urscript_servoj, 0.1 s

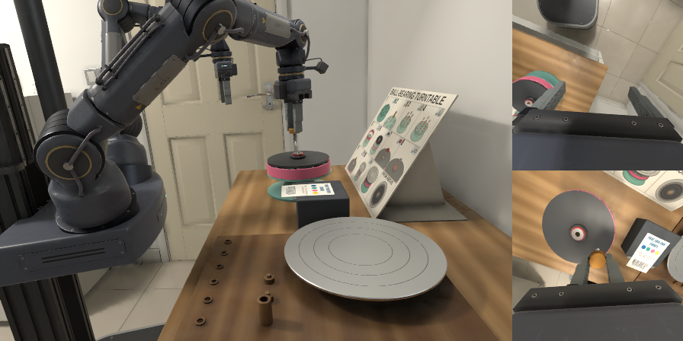R joints -5 50 38 68 -45 85 -146, 541 -33 197, 0 0 -100, 20 -98 0, 28. L joints -16 7 -12 98 -19 78 8, 402 263 267, 0 0 -100, 0 100 0, 110. Torso joints 466. Base. Camera 282 -843 329, 17 95 -28, 98 -20 -8
servoj([-0.0817, 0.8778, 0.6715, 1.1890, -0.7872, 1.4815, -2.5503]) # right
rq_move(191) # right
servoj([-0.2839, 0.1158, -0.2177, 1.7050, -0.3329, 1.3595, 0.1436]) # left
rq_move(0) # left
set_torso([0.466])
set_base([0.000, 0.000, 0.0000])

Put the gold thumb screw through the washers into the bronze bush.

servoj([-0.1744, 0.9891, 0.6636, 1.0299, -0.8174, 1.5279, -2.6325]) # right
rq_move(255) # right
set_base([0.000, 0.000, 0.0003])
